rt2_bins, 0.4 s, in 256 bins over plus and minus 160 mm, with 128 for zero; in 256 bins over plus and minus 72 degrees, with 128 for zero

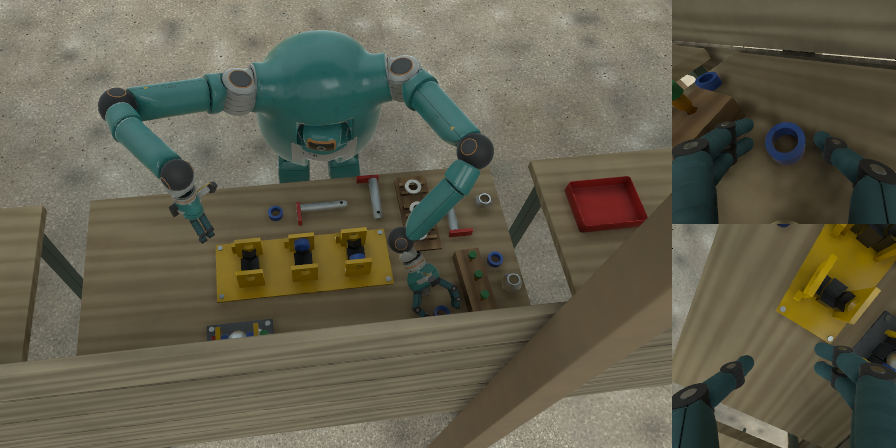R 420 -370 202, 0 -1 -100, 83 56 -1, 66, tips 0 -42 145, 12 41 147, -12 41 146. L 662 266 23, 69 43 -58, 41 -89 -18, 66, tips 0 42 145, 12 -41 147, -12 -42 147. Base. Camera 1209 -130 1558, -48 8 -87, 12 99 2

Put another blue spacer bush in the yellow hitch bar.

0 128 128 128 128 128 128 122 128 128 128 128 128 128 128 128 128 128 128 128 128 128 128 164 128 117 128 128 128 128 128 142 128 128 128 128
